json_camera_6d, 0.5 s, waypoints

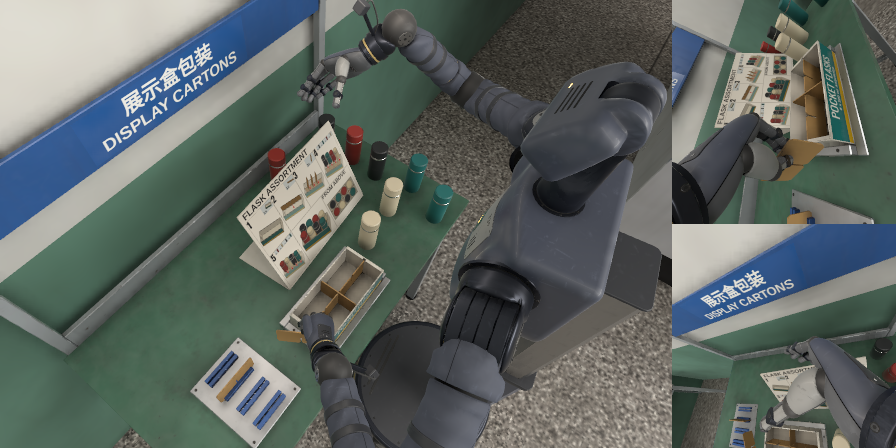R -38 -281 975, -47 88 3, -67 -38 64, 96, tips 15 -12 123, 21 106 124, 4 106 125, -13 107 122, -28 104 102. L -63 273 1072, -44 36 82, -14 88 -46, 0, tips 15 -41 123, 24 -52 125, 6 -52 125, -10 -42 56, -22 -42 51. Base. Camera 2024, 4 -53 -85
{"right": {"position": [-0.038, -0.281, 0.975], "rotation": [-0.576, -0.285, -0.766, -0.668, -0.377, 0.642], "gripper": 0.096, "thumb": [0.015, -0.012, 0.123], "index": [0.021, 0.106, 0.124], "middle": [0.004, 0.106, 0.125], "ring": [-0.013, 0.107, 0.122], "little": [-0.028, 0.104, 0.102]}, "left": {"position": [-0.063, 0.273, 1.072], "rotation": [0.886, 0.317, 0.337, -0.139, 0.878, -0.458], "gripper": 0.000, "thumb": [0.015, -0.041, 0.123], "index": [0.024, -0.052, 0.125], "middle": [0.006, -0.052, 0.125], "ring": [-0.010, -0.042, 0.056], "little": [-0.022, -0.042, 0.051]}, "base": [0.000, 0.000, 0.000]}

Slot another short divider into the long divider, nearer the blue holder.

{"right": {"position": [-0.038, -0.281, 0.975], "rotation": [-0.576, -0.285, -0.766, -0.668, -0.376, 0.642], "gripper": 0.096, "thumb": [0.015, -0.012, 0.123], "index": [0.021, 0.106, 0.124], "middle": [0.004, 0.106, 0.125], "ring": [-0.013, 0.107, 0.122], "little": [-0.028, 0.104, 0.102]}, "left": {"position": [-0.009, 0.204, 1.118], "rotation": [0.715, 0.694, 0.085, -0.628, 0.690, -0.360], "gripper": 0.000, "thumb": [0.021, -0.079, 0.099], "index": [0.018, -0.032, 0.114], "middle": [0.004, -0.031, 0.112], "ring": [-0.010, -0.042, 0.056], "little": [-0.022, -0.041, 0.051]}, "base": [0.000, 0.000, 0.000]}
